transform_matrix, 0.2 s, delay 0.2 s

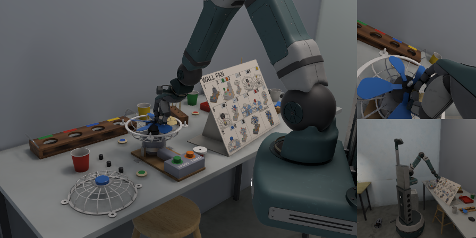R 504 -278 114, 15 13 -98, 65 -76 0, 0, tips 18 35 106, 19 56 108, 7 44 64. Base. Camera 123 785 580, 26 -89 -37, -96 -29 2
matrix: 0.742 0.654 0.147 0.504 0.642 -0.757 0.126 -0.278 0.194 0.001 -0.981 0.114; gripper: 0.000; thumb: 0.018 0.035 0.106; index: 0.019 0.056 0.108; middle: 0.007 0.044 0.064
base: 0.000 0.000 0.000

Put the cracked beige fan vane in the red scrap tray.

matrix: 0.743 0.653 0.146 0.504 0.641 -0.757 0.124 -0.278 0.192 0.002 -0.981 0.129; thumb: 0.019 0.041 0.104; index: 0.020 0.050 0.105; middle: 0.007 0.045 0.064
